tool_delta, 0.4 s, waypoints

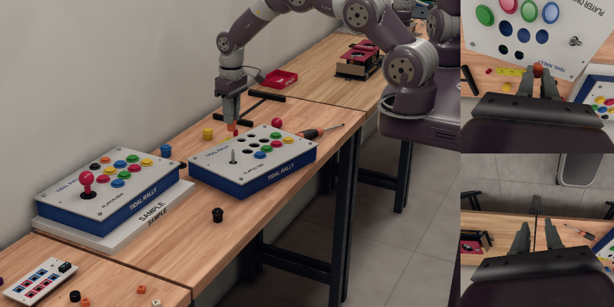R 545 641 2076, 0 100 0, -26 0 -97, 32. L -2 744 1729, 0 100 -1, -57 -1 -82, 19. Base. Camera 893, 0 44 90, 100 1 0

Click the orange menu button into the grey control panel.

R500501500500500500500 L507413522501500517481 B501500500
